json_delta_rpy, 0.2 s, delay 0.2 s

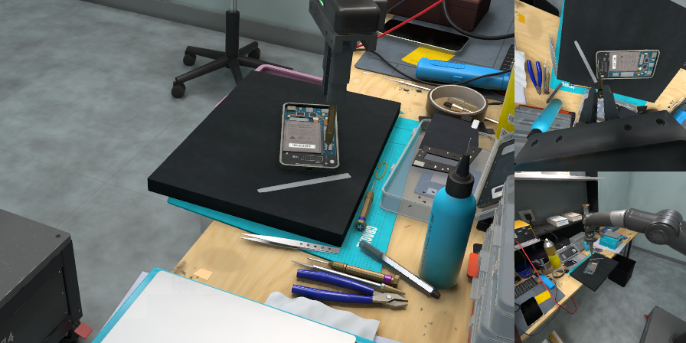R 839 35 134, 0 0 -100, -57 82 0, 13. Camera 1056 -688 532, -32 76 -57, 91 42 4

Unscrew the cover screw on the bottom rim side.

{"arm": {"position": {"x": 0.4, "y": 0.3, "z": -0.6}, "grip": 0.08}}
